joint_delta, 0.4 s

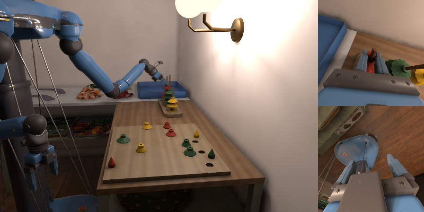R joints 5 -38 143 0 -105 0, 202 -227 764, 0 0 -100, -8 -100 0, 94. L joints 61 34 89 27 -80 151, 488 744 969, 69 33 -64, 43 -90 0, 24. Torso joints 585. Base. Camera 794 -830 1276, -22 93 -29, 97 23 1

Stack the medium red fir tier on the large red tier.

L500495494501509496518 B500500500
